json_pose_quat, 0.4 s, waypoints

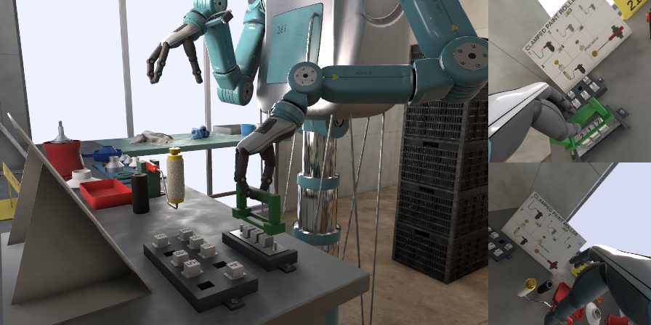R 397 -102 341, 0 0 -100, 100 0 0, 96, tips 15 -12 123, 21 106 124, 4 106 125. L 381 218 125, 0 -1 -100, -100 -2 0, 16, tips 15 -31 124, 21 -61 126, 4 -62 125. Base. Camera 756 755 303, -53 -82 -19, -84 55 0
{"right": {"position": [0.397, -0.102, 0.341], "rotation": [0.000, -0.707, -0.707, 0.000], "gripper": 0.096, "thumb": [0.015, -0.012, 0.123], "index": [0.021, 0.106, 0.124], "middle": [0.004, 0.106, 0.125]}, "left": {"position": [0.381, 0.218, 0.125], "rotation": [0.002, 0.714, -0.700, 0.002], "gripper": 0.016, "thumb": [0.015, -0.031, 0.124], "index": [0.021, -0.061, 0.126], "middle": [0.004, -0.062, 0.125]}, "base": [0.000, 0.000, 0.000]}

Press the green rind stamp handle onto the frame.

{"right": {"position": [0.397, -0.102, 0.342]}, "left": {"position": [0.381, 0.222, 0.117], "rotation": [0.001, 0.714, -0.701, 0.000], "gripper": 0.001, "thumb": [0.016, -0.049, 0.118], "index": [0.020, -0.049, 0.122], "middle": [0.004, -0.056, 0.123]}}
